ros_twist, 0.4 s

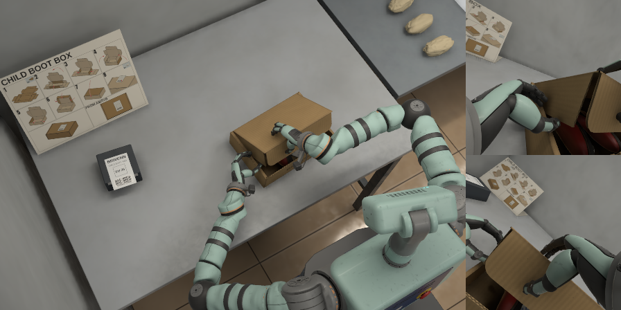R 537 -7 168, 23 13 -96, 96 9 25, 60, tips 12 1 104, 17 73 106, 4 73 105. L 544 82 100, 16 -94 -30, -99 -17 -1, 38, tips 16 -15 105, 18 -65 105, 4 -65 105. Base. Camera -23 543 1696, 35 -23 -91, -49 -87 3

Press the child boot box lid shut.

right_twist: {linear: {x: -0.007, y: -0.001, z: -0.029}, angular: {x: 0.01, y: -0.18, z: -0.01}}
right_gripper: {position: 0.043}
right_thumb: {thumb_x: 0.000, thumb_y: 0.000, thumb_z: 0.000}
right_index: {index_x: 0.000, index_y: 0.000, index_z: 0.000}
right_middle: {middle_x: 0.000, middle_y: 0.000, middle_z: 0.000}
left_twist: {linear: {x: 0.002, y: 0.017, z: 0.001}, angular: {x: 0.01, y: -0.01, z: -0.65}}
left_gripper: {position: 0.035}
left_thumb: {thumb_x: -0.007, thumb_y: 0.006, thumb_z: 0.000}
left_index: {index_x: -0.001, index_y: 0.000, index_z: 0.000}
left_middle: {middle_x: 0.000, middle_y: 0.000, middle_z: -0.001}
cmd_vel: {linear: {x: 0.000, y: 0.000}, angular: {z: 0.000}}
